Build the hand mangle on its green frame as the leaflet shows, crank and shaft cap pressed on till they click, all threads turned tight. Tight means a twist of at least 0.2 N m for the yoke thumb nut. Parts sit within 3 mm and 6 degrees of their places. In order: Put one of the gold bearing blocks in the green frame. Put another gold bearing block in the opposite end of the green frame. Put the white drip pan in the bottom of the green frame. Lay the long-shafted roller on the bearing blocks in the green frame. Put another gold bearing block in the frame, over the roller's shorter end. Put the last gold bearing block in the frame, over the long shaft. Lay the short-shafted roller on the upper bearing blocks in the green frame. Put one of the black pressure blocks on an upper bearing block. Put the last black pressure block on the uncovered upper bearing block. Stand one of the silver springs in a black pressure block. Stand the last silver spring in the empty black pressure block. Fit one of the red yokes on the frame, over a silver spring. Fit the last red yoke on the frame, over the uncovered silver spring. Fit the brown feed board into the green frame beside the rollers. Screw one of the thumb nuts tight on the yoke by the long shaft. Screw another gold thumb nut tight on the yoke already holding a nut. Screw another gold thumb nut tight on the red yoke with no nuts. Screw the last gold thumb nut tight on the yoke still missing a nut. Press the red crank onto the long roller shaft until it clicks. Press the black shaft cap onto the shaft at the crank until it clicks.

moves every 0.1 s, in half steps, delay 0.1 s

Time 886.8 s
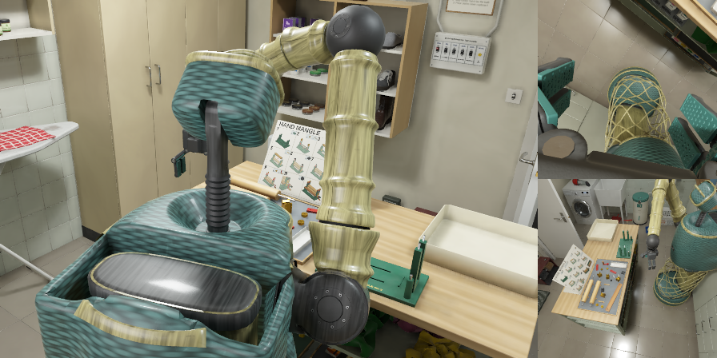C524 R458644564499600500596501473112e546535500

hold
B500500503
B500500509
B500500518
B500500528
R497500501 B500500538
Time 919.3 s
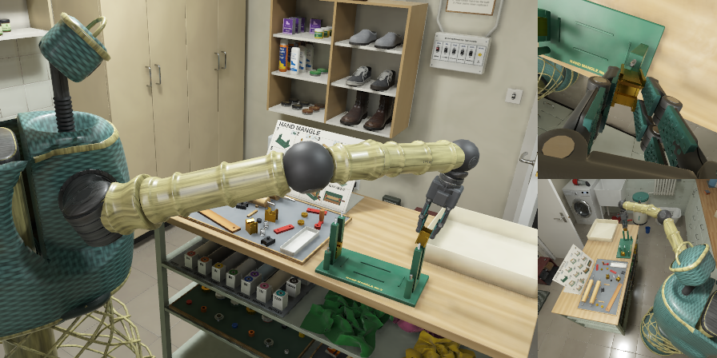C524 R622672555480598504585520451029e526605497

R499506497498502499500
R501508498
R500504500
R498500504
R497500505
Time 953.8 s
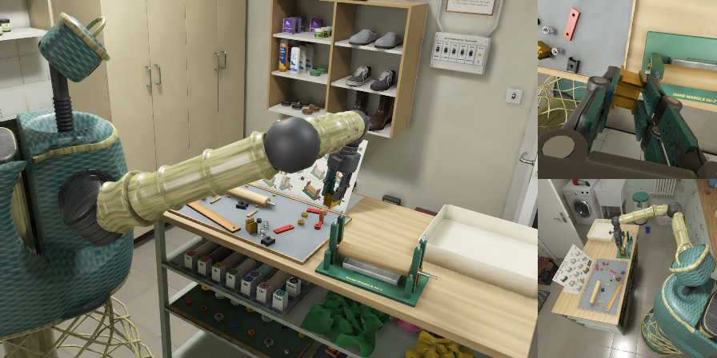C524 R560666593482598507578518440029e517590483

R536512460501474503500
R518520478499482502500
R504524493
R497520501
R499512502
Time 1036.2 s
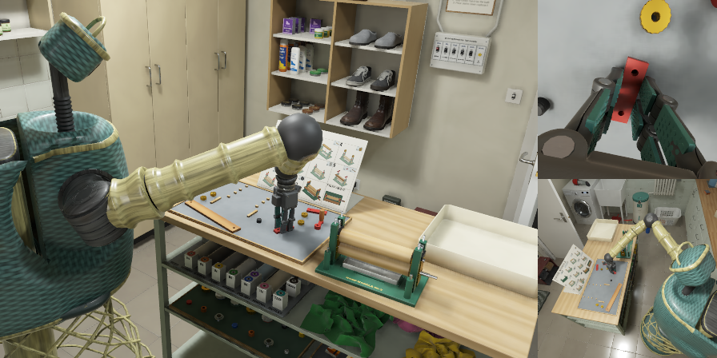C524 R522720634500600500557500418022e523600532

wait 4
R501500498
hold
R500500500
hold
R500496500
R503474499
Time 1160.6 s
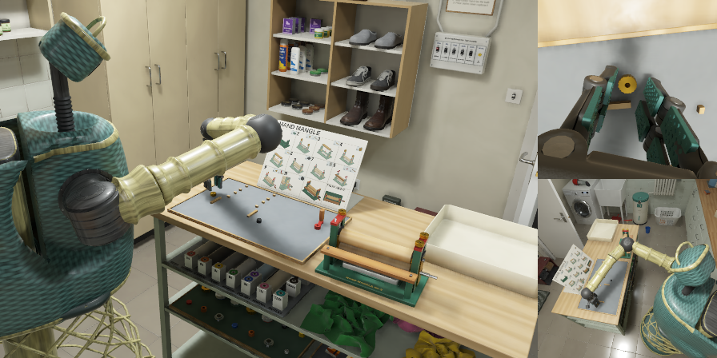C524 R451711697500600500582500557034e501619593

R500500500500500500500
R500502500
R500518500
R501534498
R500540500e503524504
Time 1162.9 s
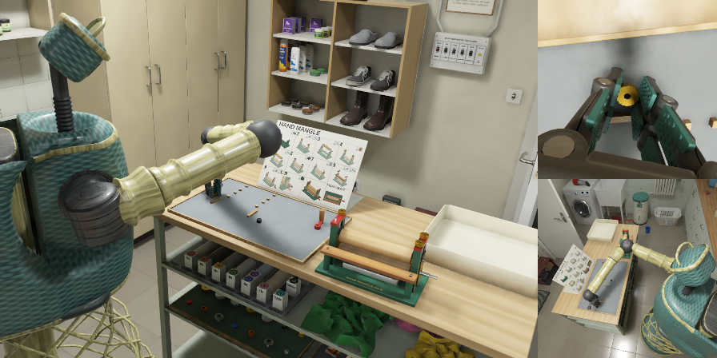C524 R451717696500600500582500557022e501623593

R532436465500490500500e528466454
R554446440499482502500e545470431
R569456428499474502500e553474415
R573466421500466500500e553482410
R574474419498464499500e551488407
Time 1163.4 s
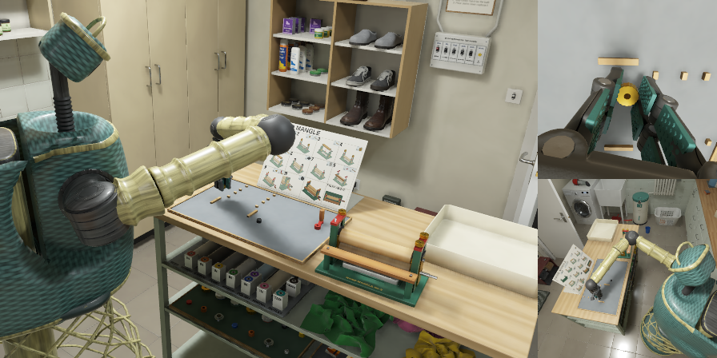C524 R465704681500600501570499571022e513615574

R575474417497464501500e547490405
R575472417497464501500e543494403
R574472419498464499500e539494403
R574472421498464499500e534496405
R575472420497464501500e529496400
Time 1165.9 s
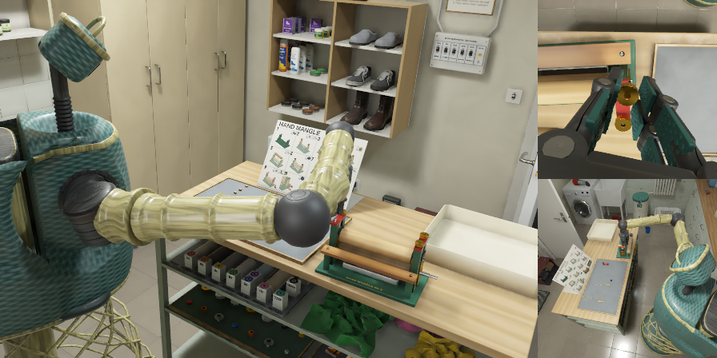C524 R557673581500600500434500575022e523620465

R503504495500500500500
R501502498500498500500
hold
hold
hold
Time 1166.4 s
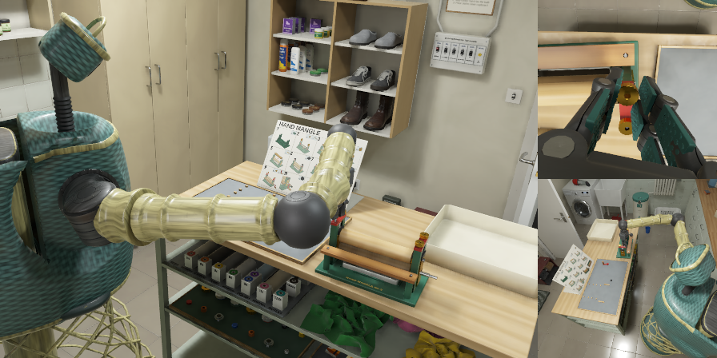C524 R557674580500600500434500575022e523620465

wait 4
R497498501
hold
hold
hold
R508504511
R514508516
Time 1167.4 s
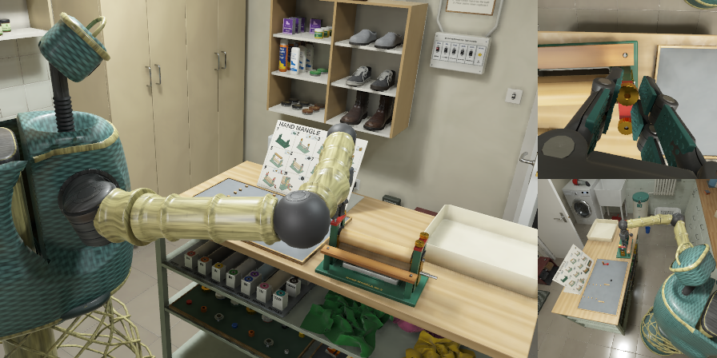C524 R557674581500600500434500575022e523620466

R511510513
R503508506
R499506502
R497506501
R497508501
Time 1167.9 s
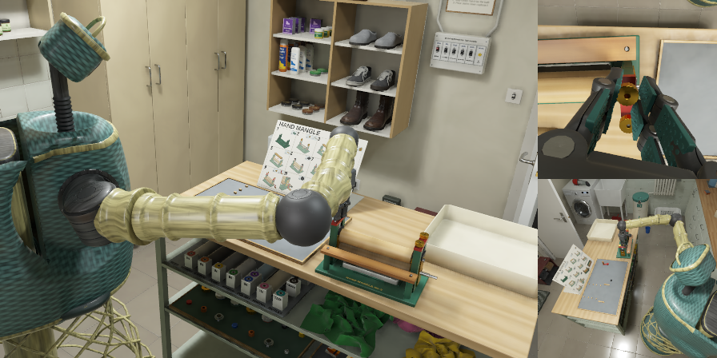C524 R559676583500600500434500575022e524620467

R500506500
R500504500
hold
hold
R497498501
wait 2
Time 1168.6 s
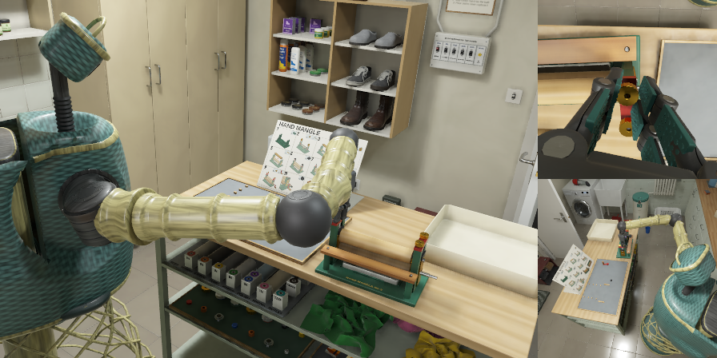C524 R559678583500600500434500575022e524621467

R499504502
R499508502500506500500
R499508502500540500500e500502500
R497506501500578500500e500500500
R497506501500598500500
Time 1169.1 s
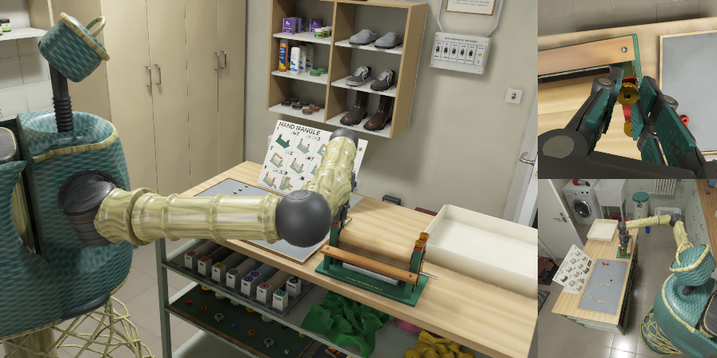C524 R559678583500600500458500591022e524620467

R497506501500602500500e499492502
R497506501498604499500
R497506501500604500500e499494502
R497506501500582500510
R497506501500544500505
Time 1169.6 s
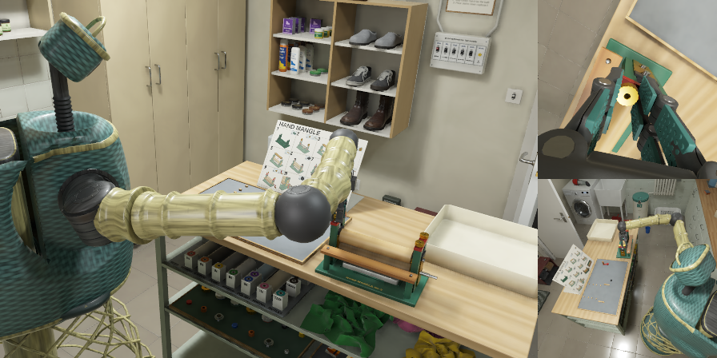C524 R559678583500600500544500590024e523618468

hold
R500498500
R498498504
R495498509
R486498513
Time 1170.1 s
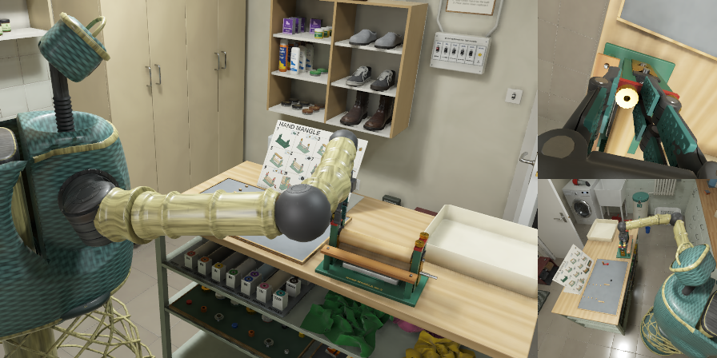C524 R559679583500600500550500587028e523617468

R473498518e503502508
R469498516
R483500502
R505500487
R528500476
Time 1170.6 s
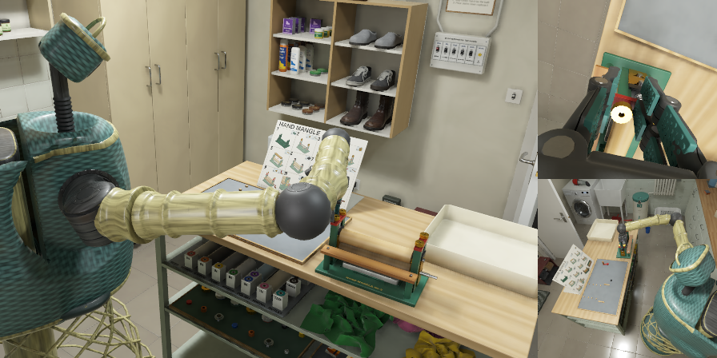C524 R555679585500600501549499587028e523618468

R542500472
R544500471
R535498480
R518498496e503504504
R494500511e505504512
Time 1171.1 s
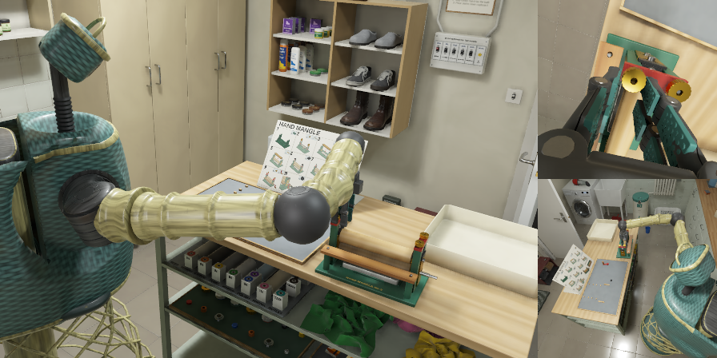C524 R564679580500600501550499587027e523618466

R472500524e504498513
R458498530e503492515
R453498530e504496513
R461498518
R480498503
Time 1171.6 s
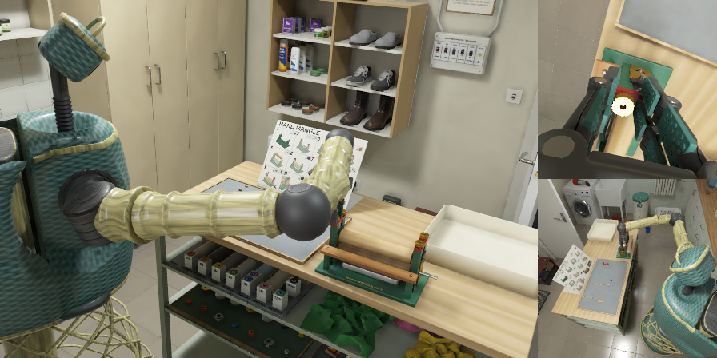C524 R555679585500600500550500587027e524617469

R505500487500500500500
R528500476
R542500472
R544500471
R537498481
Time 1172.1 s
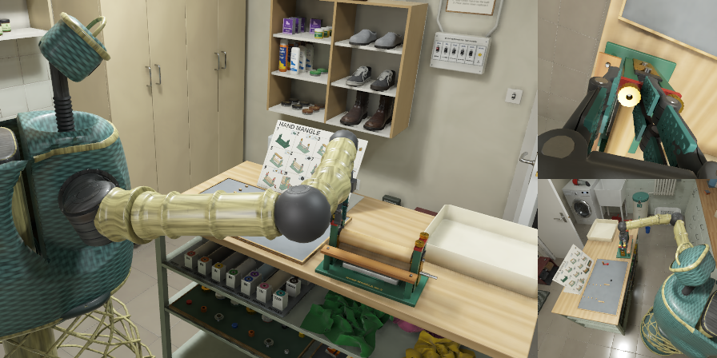C524 R562679581500600501549499587028e523618466

R518500496
R494500512e504504509
R472498524e504500513
R458498530e503494515
R451498529e503498511
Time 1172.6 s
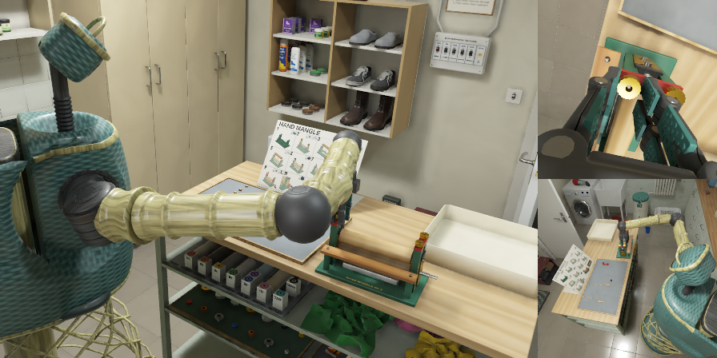C524 R559679583500600500550500587027e523618468

R461498518e502498505
R483498502
R505500487
R527500478
R541500474
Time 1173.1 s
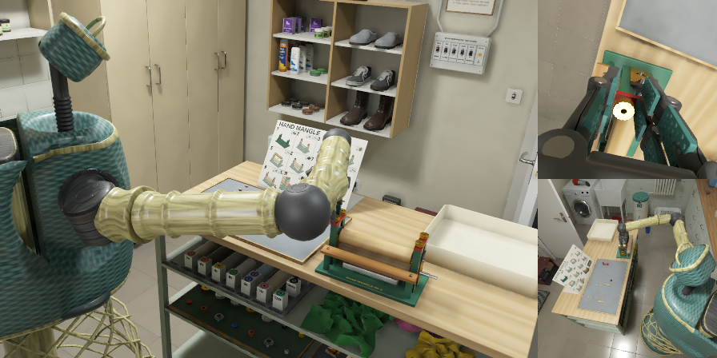C524 R557679584500600500549500587028e523618468

R544500471
R537498481
R518498496
R494498512e504504509
R469500525e505504512
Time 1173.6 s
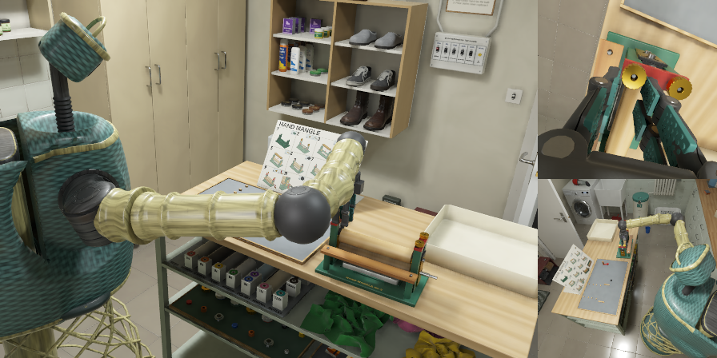C524 R563679580500600500550500587028e523618467

R458500530
R454500528
R461498518
R480498503
R505498487
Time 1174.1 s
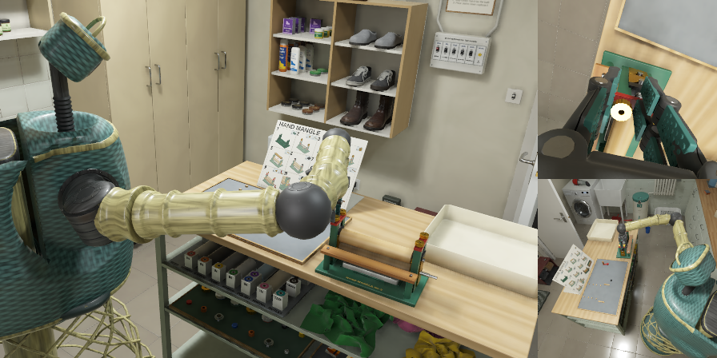C524 R554679585500600500549500587027e523617469

R528500476
R541500474e497510487
R544500471e497510487
R535500480e500506496
R518500496
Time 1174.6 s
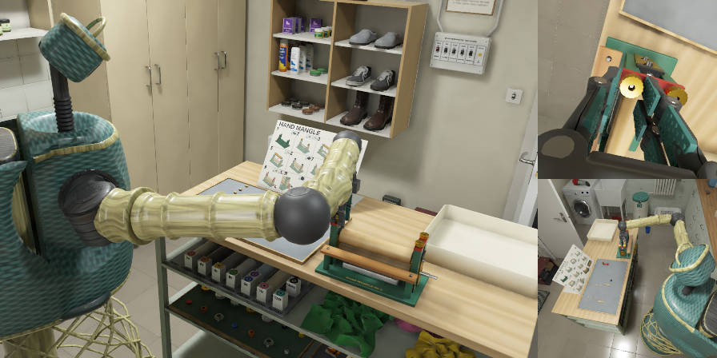C524 R563679580500600501549499587027e523619466

R494498511
R472498524
R466498523
R477498518
hold
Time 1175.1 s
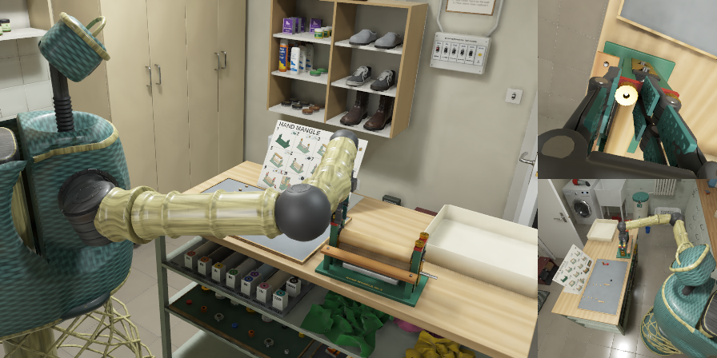C524 R559679583500600500550500587028e523617468

hold
hold
R483500511
R466500518e502502505
R472498510
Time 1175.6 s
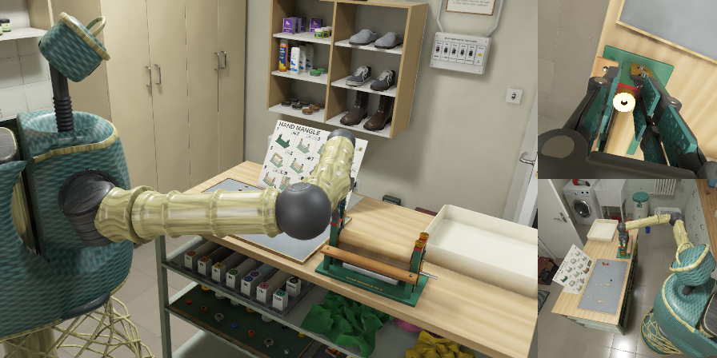C524 R555679585500600500550500587027e524617469

R494498495
R519500481
R536502474
R544502471
R542500475e498508490
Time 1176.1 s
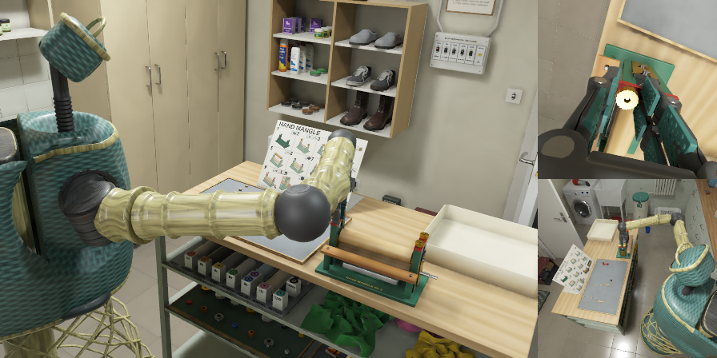C524 R561679581500600501549499587028e523618467

R526498489e501506498
R504498505e503504506
R478498520
R461500527
R453500530
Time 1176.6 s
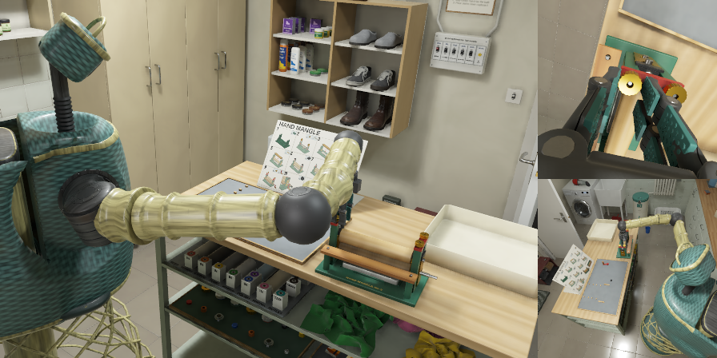C524 R560679582500600500550500587027e523618468

R456500524
R473498509
R495498493
R519500481
R536500474e498514486
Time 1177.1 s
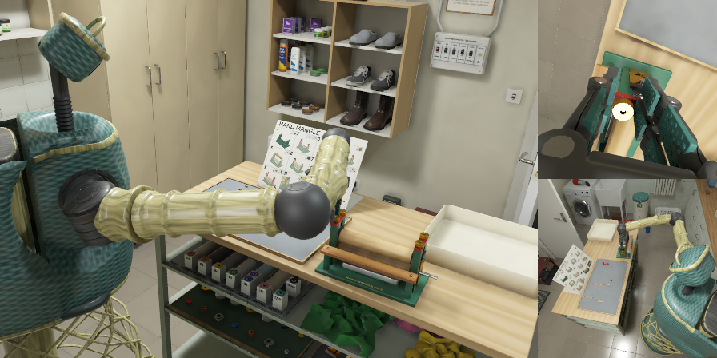C524 R556679584500600500549499587028e523617468

R544500471
R542500475
R526500489
R504500505
R481500519
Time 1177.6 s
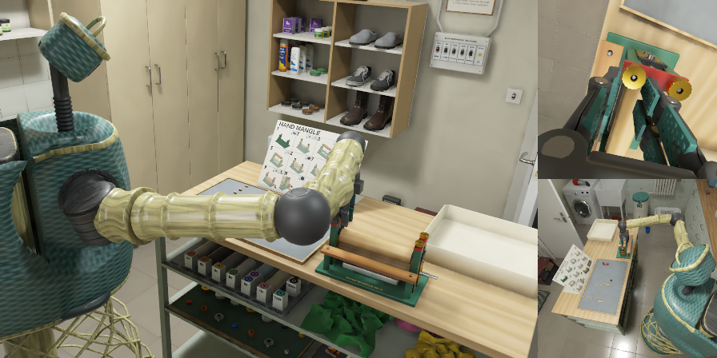C524 R564679580500600501550500587027e523619467

R461498527
R453498530
R456498524e503500511
R473498509
R495500493
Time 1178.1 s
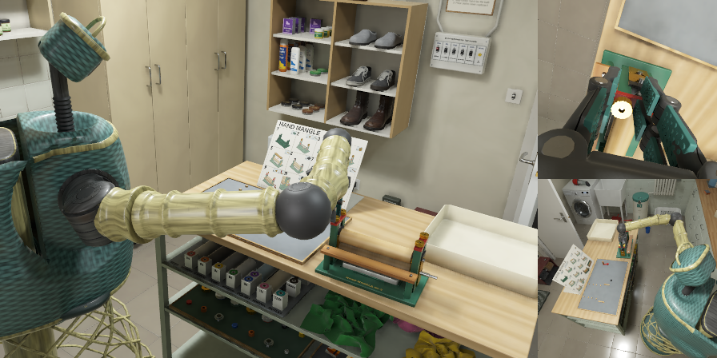C524 R554679585500600500549500587027e524617469

R519500481
R538500475
R544500471
R542500475
R526500489
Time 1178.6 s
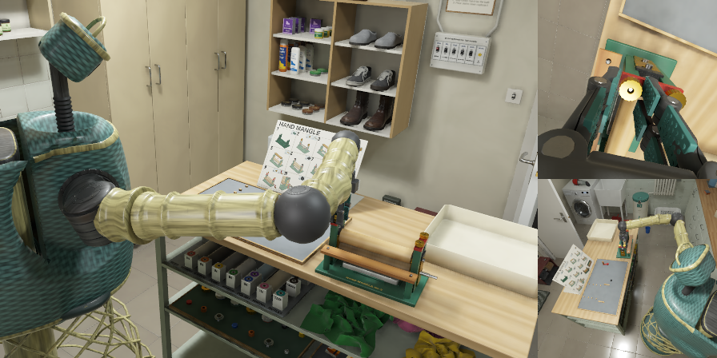C524 R563679580500600501549499587027e523618466

R504498505
R478498520e505504512
R461498527
R453500530
R456500524
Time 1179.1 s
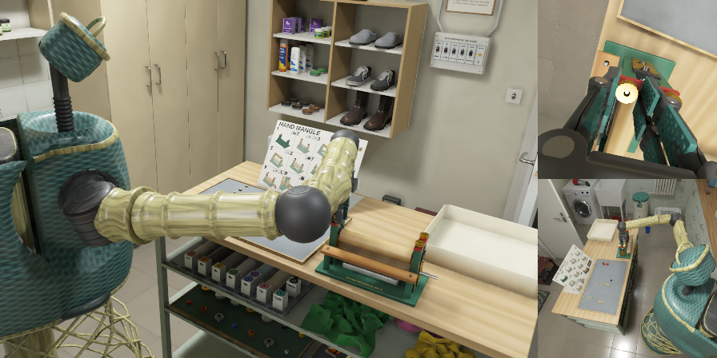C524 R558679584500600500550500587028e524618469

R473498509
R497498494
R519500481
R536500474
R544500471e497510487
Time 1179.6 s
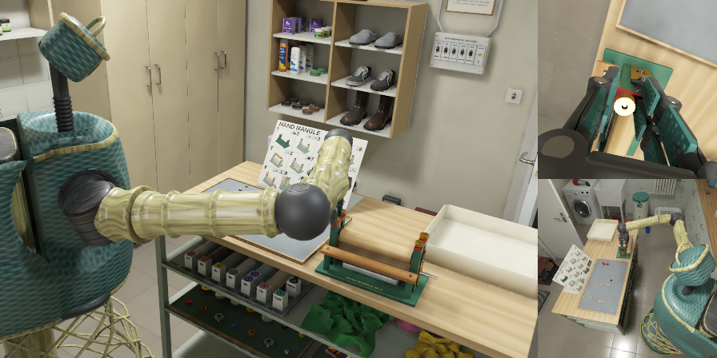C524 R558679583500600500549499587028e523617467

R543500473e500514491
R527502487e502506501
R507500504
R485500515
R474498520
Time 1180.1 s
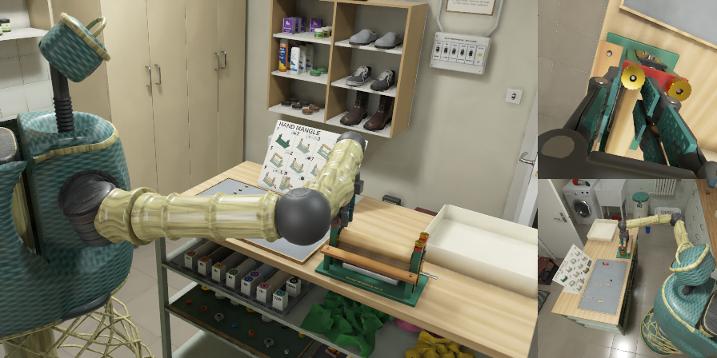C524 R563679581500600500550500587027e523618467

R475498514
R483498507500508500487
R492498503500542500500e500500500
R497498501500580500500
R497500501500598500500e497488501
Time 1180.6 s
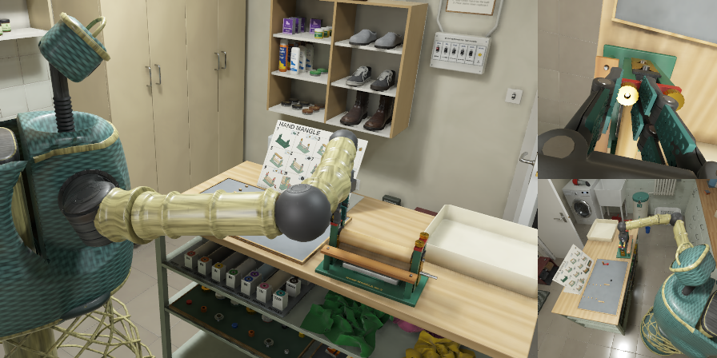C524 R559679583500600500573500568022e523617468

R497500501501604498500
R497500501501608498500e497490501
R497498501500610500500
R497498501500612500500e498488504
R499498502500610500500
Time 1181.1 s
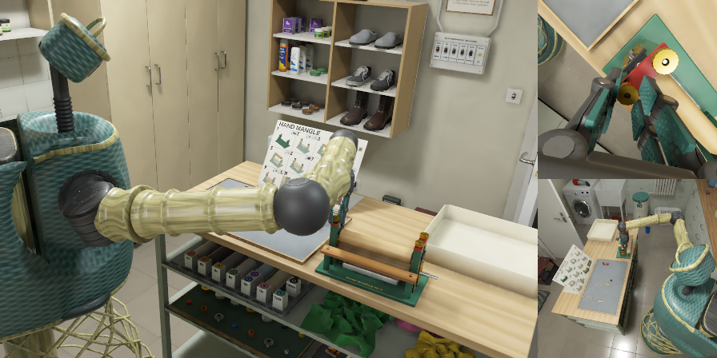C524 R559679583500600500597500478023e522613468

R497500501500608500500e497490501
R497498501501610498500
R499498502500590500500e498490504
R497498501500546500500
hold
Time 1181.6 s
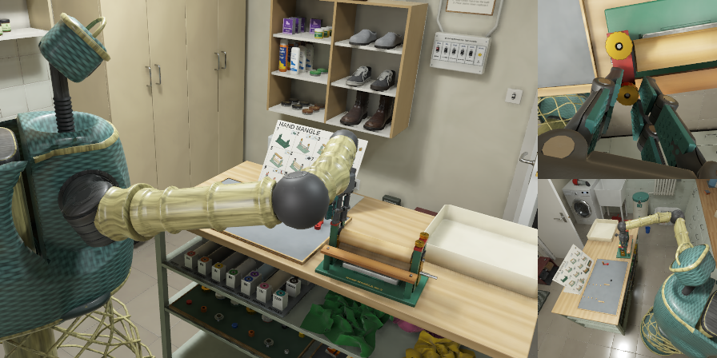C524 R559679583500600500553500415022e522611469

R499498502500504500490
hold
hold
hold
hold
R499498502500518500500
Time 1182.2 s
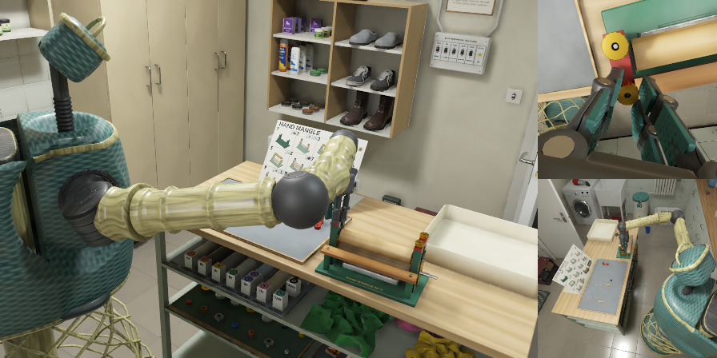C524 R559679583500600500552500414022e522611469

R499498502500534500500
R499498502500528500500
hold
hold
R497498501500500500510
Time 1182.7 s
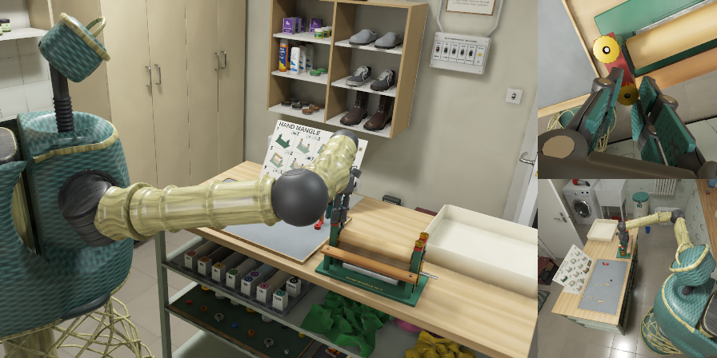C524 R559679583500600500537500407022e521609469

R497498501500500500509
hold
hold
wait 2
R499480511500498500505e503498508
R498462526500492500500e504488522
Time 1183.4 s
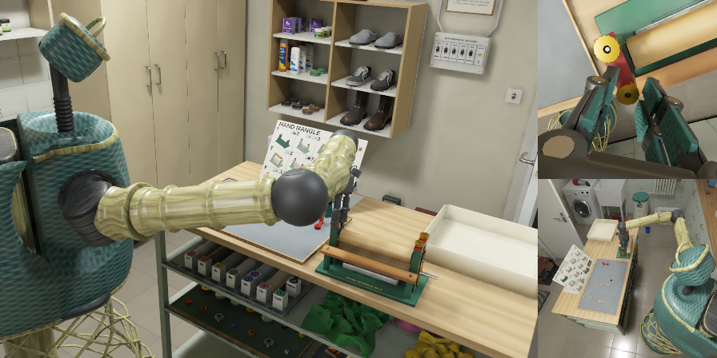C524 R559679583500600500537500407031e521609469

R493468553498480499500e510486546
R491486574498470499500
R491500583500464500500
R493502584500464500500e516498574
R490514585501466498500e517508576
